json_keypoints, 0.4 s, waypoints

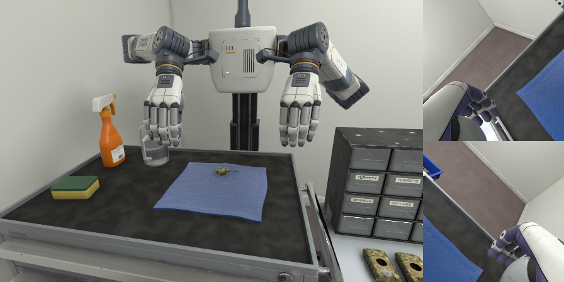R 725 -82 157, 0 0 -100, 99 15 0, 38, tips 15 20 125, 21 73 125, 4 73 125, -12 74 122, -27 76 109. L 679 171 151, -1 1 -100, -98 20 1, 37, tips 15 -21 125, 21 -73 125, 4 -73 125, -12 -74 122, -28 -76 109. Base. Camera 1203 120 331, -91 -22 -35, -22 97 -4
{"right": {"points": [725.2, -81.7, 277.2, 696.5, -86.5, 157.2, 753.4, -77.6, 157.1], "thumb": [15.1, 20.4, 124.5], "index": [21.0, 73.2, 125.3], "middle": [4.0, 72.8, 124.9], "ring": [-12.4, 73.7, 121.8], "little": [-27.4, 76.3, 109.2]}, "left": {"points": [679.6, 169.9, 270.6, 651.0, 176.6, 150.8, 706.9, 165.0, 150.4], "thumb": [15.0, -21.0, 124.5], "index": [21.0, -73.0, 125.4], "middle": [4.1, -73.3, 125.1], "ring": [-12.4, -74.0, 121.7], "little": [-27.6, -76.1, 109.1]}, "base": [0.0, 0.0, 0.000]}

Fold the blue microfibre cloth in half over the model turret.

{"right": {"points": [767.0, -107.4, 171.9, 738.9, -114.1, 52.0, 795.0, -101.1, 51.9], "thumb": [15.3, 20.5, 124.8], "index": [21.0, 73.4, 125.4], "middle": [4.1, 73.0, 124.9], "ring": [-12.4, 73.6, 121.8], "little": [-27.4, 76.2, 109.2]}, "left": {"points": [770.9, 95.4, 173.7, 743.5, 103.9, 53.6, 798.7, 87.2, 53.7], "thumb": [15.1, -20.6, 124.6], "index": [20.9, -73.2, 125.9], "middle": [4.1, -73.4, 125.2], "ring": [-12.5, -74.1, 121.6], "little": [-27.5, -76.3, 109.1]}, "base": [0.0, 0.1, 0.000]}
